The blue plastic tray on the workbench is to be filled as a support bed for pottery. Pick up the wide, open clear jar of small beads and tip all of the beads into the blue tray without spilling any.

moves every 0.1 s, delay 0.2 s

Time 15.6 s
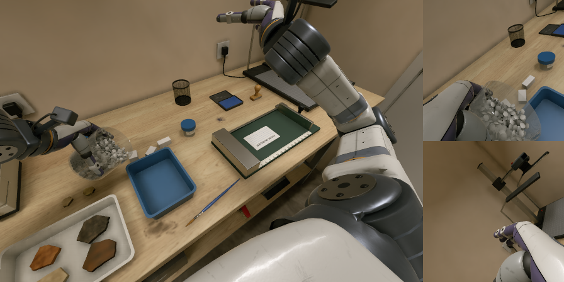C547 R515523375428504570570493572096t515488623i521606624m504606625r487607622l472604602e594575331 L427591325528596507523500403096t514516622i521393624m503403626r487403622l472406607e375525230

hold
hold
hold
hold
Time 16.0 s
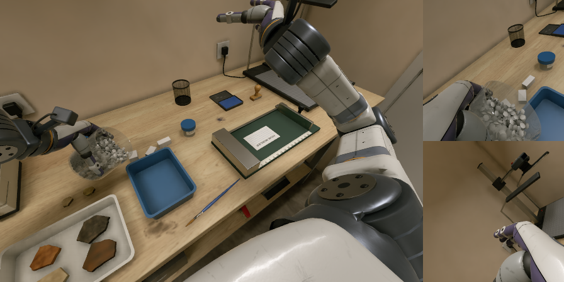C547 R515523375428504570570493572096t515488623i521606624m504606625r487607622l472604602e594575331 L427591325528596507523500403096t514515622i521393624m503403626r487403622l472406607e375525230

hold
hold
hold
hold
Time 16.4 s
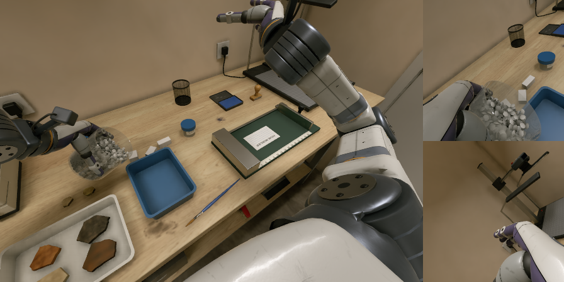C547 R515523375428504570570493572096t515488623i521606624m504606625r487607622l472604602e594575331 L427591325528596507523500403096t514515622i521393624m503403626r487403622l472406607e375525230

L502501500499500504500
L503503501498500509500
L506505501497500513500
L506505501497500514500
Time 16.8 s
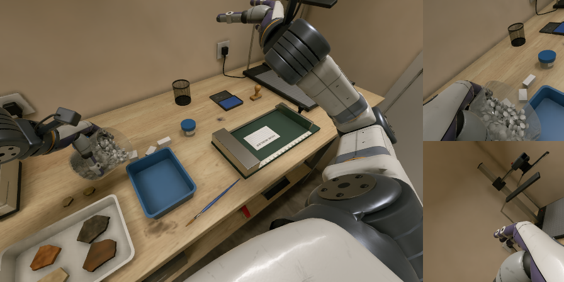C547 R515523375429504570570493572096t515488623i521606624m504606625r487607622l472604602e595575331 L428591325525597506523500403096t514515622i521393624m503403626r487403622l472406607e375525231

L506504501497500514500
L505503501497500513500e517486519
L505502500497500512500e517486518
L505501500498500511500e516489516
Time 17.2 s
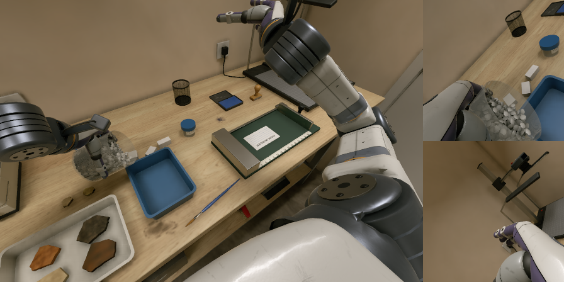C547 R515523375429504570570493572096t515488623i521606624m504606625r487607622l472604602e594575331 L429594326506600502523501403096t514515622i521393624m503403626r487403622l472406607e380521238

L505502501498500510500e514492515
L505502501498500509500e513493514
L504501501498500508500e513493513
L504501500498500507500e511494511
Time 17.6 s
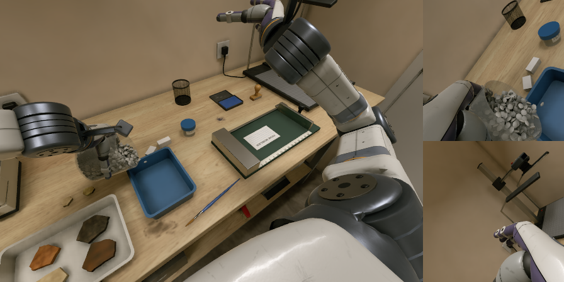C547 R515522375429504570570493572096t515488623i521606624m504606625r487607622l472604602e594575331 L430595326491600499523501403096t514515622i521393624m503403626r487403622l472406607e386516245

L504501500498500507500e511495510
L504501500499500506500e510496509
L504501498499500506500e510496508
L506501495499500505500e509495507
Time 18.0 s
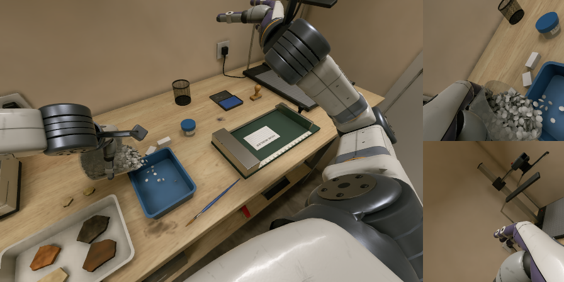C547 R515522375429504570570493572096t515488623i521606624m504606625r487607622l472604602e594575331 L431596326481598496523500403096t514515622i521393624m503403626r487403622l472406607e391514250

L511501488499500505500e511493507
L517500481499500505500e512491506
L522500473498500505500e511495507
L526500468498500505500e507502509
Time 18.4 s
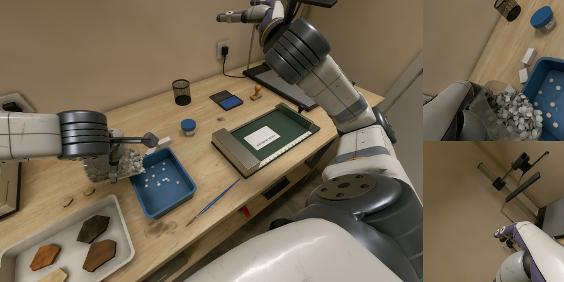C547 R515523375429504570570493572096t515488623i521606624m504606625r487607622l472604602e595575331 L435598323475597495523501403096t515515622i521393624m503403626r487403622l472406607e395512253

L524500470499500505500e508503510
L520500475499500505500e513498511
L514499484498500505500e515495510
L510499493498500505500e514495509
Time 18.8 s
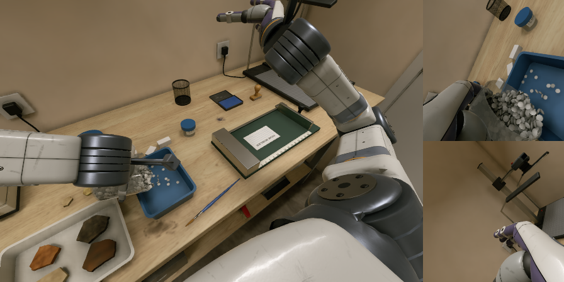C547 R515522375428504570570493572096t515488623i521606624m504606625r487607622l472604602e594575331 L444598311468594494523501403096t515515622i521393624m504403626r487403622l472407607e398512257

L505498500499500505500e512496507
L500498505499500505500e510497506
L494498513498500505500e507499505
L489499520498500504500e504501504
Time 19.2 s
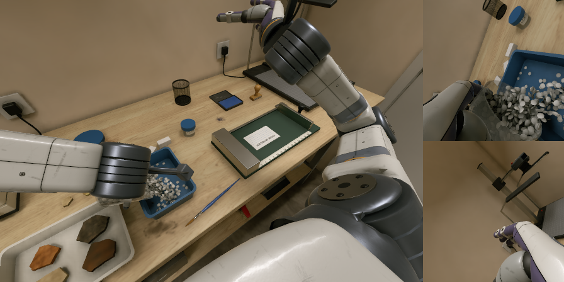C547 R515522375429504570570493572096t515488623i521606624m504606625r487607622l472604602e594575331 L447598308462592492522501403096t515515622i521393624m504403626r487403622l472407607e404510261

L484499528499500504500e502502503
L481498533499500505500
L482498532499500505500e498511506
L487498525500500505500e496516507
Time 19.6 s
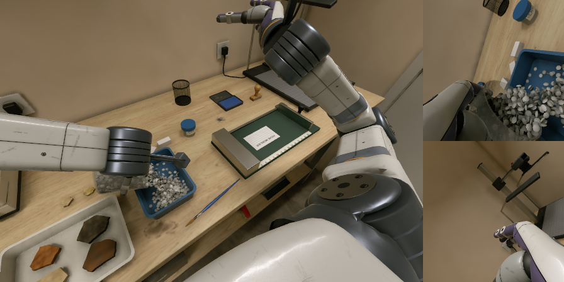C547 R515523375429504570570493572096t515488623i521606624m504606625r487607622l472604602e594575331 L441598318456589490523500403096t515515622i521393624m504403626r487403622l472407607e406511262

L492498516500500505500
L498498508499500505500
L503498501499500505500
L508498496499501505500
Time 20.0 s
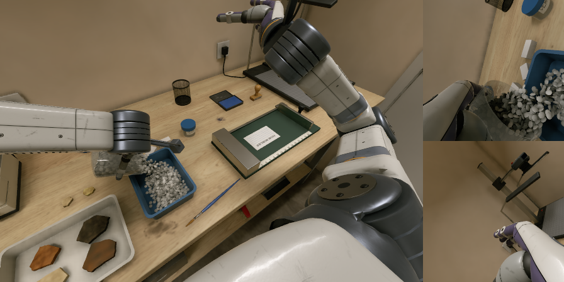C547 R515523375429504570570493572096t515488623i521606624m504606625r487607622l472604602e595575331 L436597327450586489523500403096t515515622i521393624m503403626r487403622l472407607e406516265

L512498489499501505500
L517498481499500505500
L522498472499500505500
L526498468499500505500e511507510
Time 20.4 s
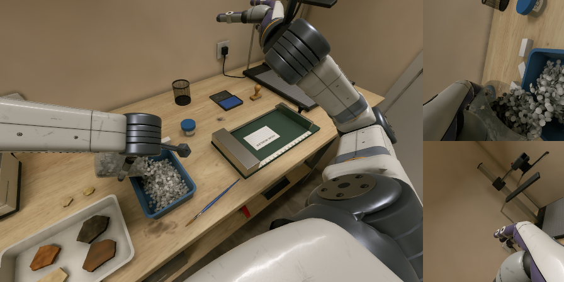C547 R515523375429504570570493572096t515488623i521606624m504606625r487607622l472604602e594575331 L440597324444582488522500402096t515515622i521393624m503403626r487403622l472407607e410515267

L524498470499500505500e506516512
L521499476499500505500e506519513
L514498485499499505500e509514511
L509498493498499505500e508511509
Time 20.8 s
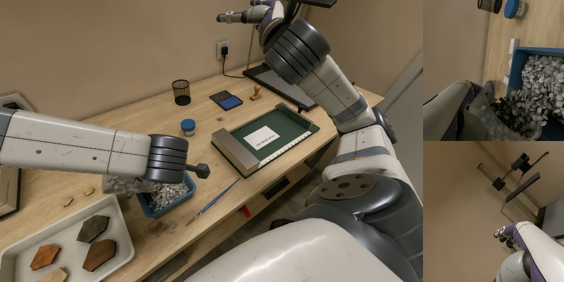C547 R515523375428504570570493572096t515488623i521606624m504606625r487607622l472604602e594575331 L449596312438578487522501402096t515516622i521393624m503403626r487403622l472407607e414517271

L504497499498500505500e505508506
L501497505498500504500e502507504
L495497513499500504500e498510503
L489497521499500505500e494515503
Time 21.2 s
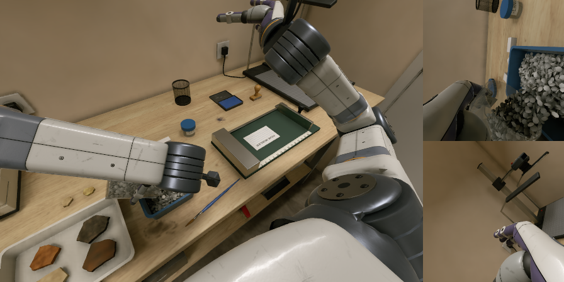C547 R515523375429504570570493572096t515488623i521606624m504606625r487607622l472604602e594575331 L452594310433573485522501402096t515516622i521393624m503403626r487403622l472407607e417522275

L484498528499500505500e491521503
L481498533499500505500e488524502
L482498531499500505500e491522502
L486498525499500505500e495517502
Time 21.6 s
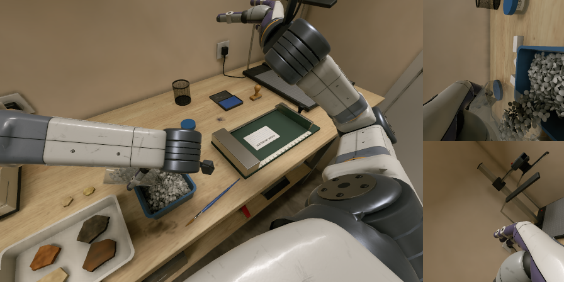C547 R515523375429504570570493572096t515488623i521606624m504606625r487607622l472604602e594575331 L448593317429569484522500403096t515516622i521393624m503403626r487403622l472407607e415528276

L493498516499500505500e500512503
L498498509500501505500e503507503
L502498504500501505500e506506504
L503499501499500505500e508507505
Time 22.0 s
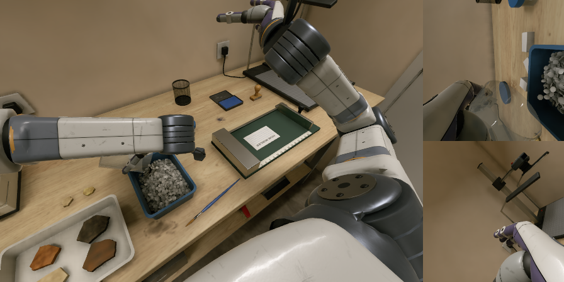C547 R515523375429504570570493572096t515488623i521606624m504606625r487607622l472604602e594575331 L442592328424563482523500403096t515516622i521393624m503403626r487403622l472407607e413536277

L504499500499500505500
L503499501499500505500e507505504
L503499501
L502500500499500502500
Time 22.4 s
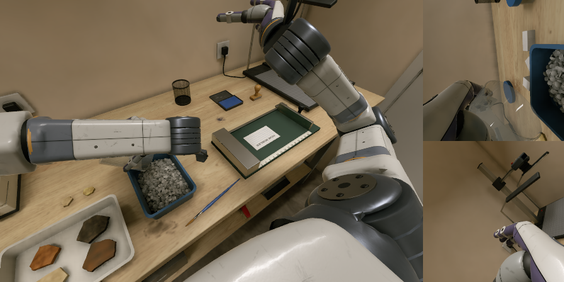C547 R515522375429504570570493572096t515488623i521606624m504606625r487607622l472604602e594575331 L443591329420557482522501402096t515516622i521393624m503403626r487403622l472407607e416538279

hold
hold
L499498501501499496500
L498496504503497492500e489505496
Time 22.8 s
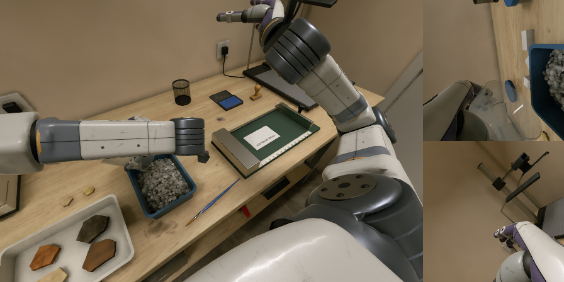C547 R515522375429504570570493572096t515488623i521606624m504606625r487607622l472604602e594575332 L444591329418554481522500402096t515516622i521393624m503403626r487403622l472407607e417539280

L495493507504495485500e482509493
L493491511506493479500e478506490
L491488514507492475500e478492487
L490487517509491474500e477489485
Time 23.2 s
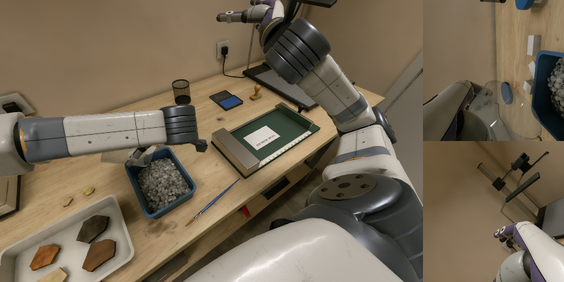C547 R515522375428504570570494572096t515488623i521606624m504606625r487607622l472604602e594575331 L443589331428567480527501404096t515516622i521393624m503403626r487403622l472407607e413541279

L489486520510491474500e477496485
L489487521511491474500e476506485
L487488524512491474500e478511486
L486489526512491475500
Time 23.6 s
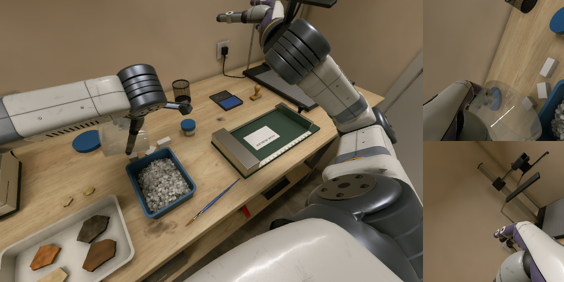C547 R515522375428503570570493572096t515488623i521606624m504606625r487607622l472604602e594575332 L440585339460590484539501408096t515516622i521393624m503403626r487403622l472407607e404539273

L485490528513491475500
L485490529514491476500
L484492530515491477500
L484494532516491477500
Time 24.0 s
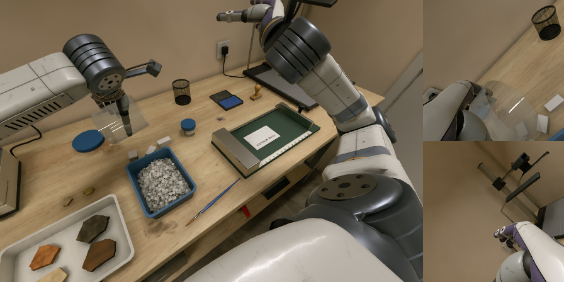C547 R515522375428504570570493572096t515488623i521606624m504606625r487607622l472604602e594575332 L435581350497600498551500414096t515516622i521393624m503403626r487403622l472407607e396544268

L484496534517491477500e491520492
L483498535517491478500e494521494
L483501536518491479500
L484505537519491479500
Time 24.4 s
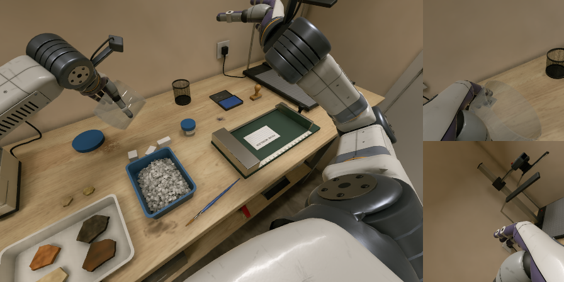C547 R515522375428504570570493572096t515488623i521606624m504606625r487607622l472604602e594575332 L430578365528593523562500422096t515516622i521393624m503403626r487403622l472407607e392553264

L484509538520491480500
L485514539520491480500
L486520540521491481500
L486527540521491482500
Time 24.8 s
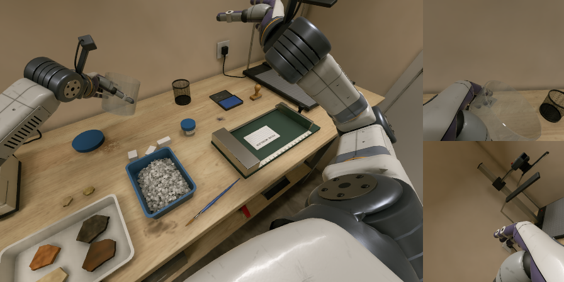C547 R515522375428504570570493572096t515488623i521606624m504606625r487607622l472604602e594575332 L423579381548572550572500430096t515516622i521393624m503403626r487403622l472407607e392564263

L487538537519492484500e529536510
L489548534517493487500e536531513
L493551526511495492500
L498547517
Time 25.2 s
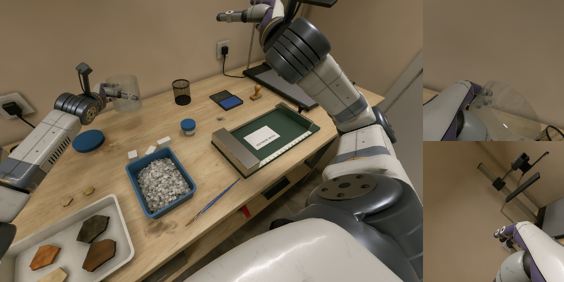C547 R515522375429504570570493572096t515488623i521606624m504606625r487607622l472604602e594575332 L418588396555545570579499438096t515516622i521393624m503403626r487403622l472407607e400579266

L499539510
L499529505500500501500e513494511
L499518502e507494507
L499510501e505497504
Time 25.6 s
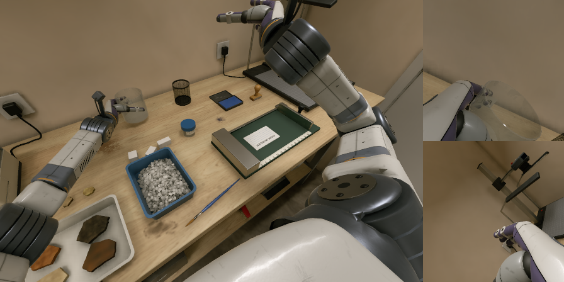C547 R515523375429504570570493572096t515488623i521606624m504606625r487607622l472604602e594575331 L415609405555534576581500442096t515516622i521393624m503403626r487403622l472407607e412585271

Le503499502
hold
L500501500t502457505
hold
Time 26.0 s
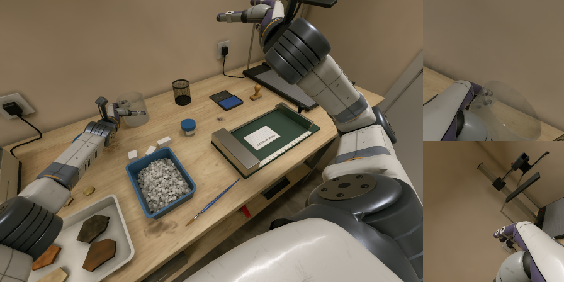C547 R515522375429504570570493572096t515488623i521606624m504606625r487607622l472604602e594575332 L415613405555534576581500441096t515515622i521393624m503403626r487403622l472407607e414583274

Lt501468506i500518504m501512499r500504500
Lt500491503i500506502m500504500r500501500
L500501499t499502499i500498499m500499500r500499500l500499500
Lt499503498i500495498m500497500r500497500l500498499
Lt499503497i500495497m500496500r500495500l500495498
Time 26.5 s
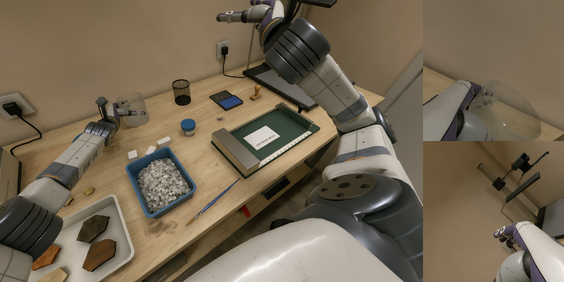C547 R515522375428504570570493572096t515488623i521606624m504606625r487607622l472604602e594575332 L415613405555534576581500442096t516516622i521394624m504402626r487402621l472407607e414583274

Lt500508494i500489493m500481492r500484495l500488493
Lt499509493i500492494m500482492r501485495l499480487
Lt500504497i500496497m500487494r500488495l501485490
Lt502498501m500497498r500494497l500491494
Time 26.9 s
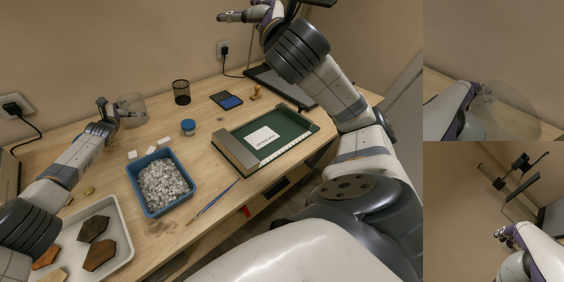C547 R515522375428504570570493572096t515488623i521606624m504606625r487607622l472604602e594575332 L415613405555534576581500442096t515521619i521389621m504398626r487398621l472404607e414583273

Lt501496503
Lt501497502l499497497
hold
hold
